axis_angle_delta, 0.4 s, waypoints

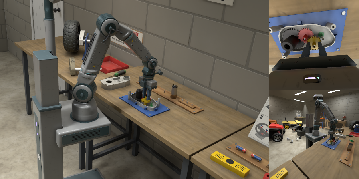R 430 -54 64, 0 0 -100, 17 -99 0, 26. Base. Camera -498 -1463 888, 47 78 -42, 87 -48 7

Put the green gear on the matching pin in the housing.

position: 0.5 0.7 4.0
base: 0.0 0.0 0.0
